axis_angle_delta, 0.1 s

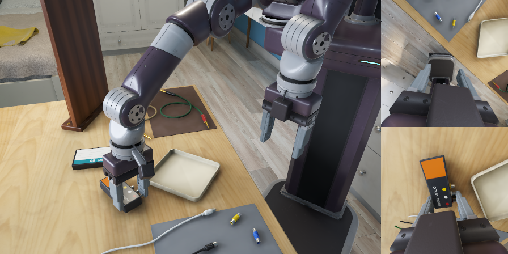R 635 -270 28, 8 -1 -100, -98 19 -8, 55. L 419 -23 151, 1 -3 -100, -15 -99 3, 66. Camera 949 126 538, -67 -49 -56, -58 81 -1

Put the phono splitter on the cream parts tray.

right position: -0.2 0.2 3.1; rotation: 0.01 0.01 1.00 4.0; gripper: 4.5
left position: 0.4 -0.4 0.1; rotation: -0.23 -0.25 -0.94 3.0
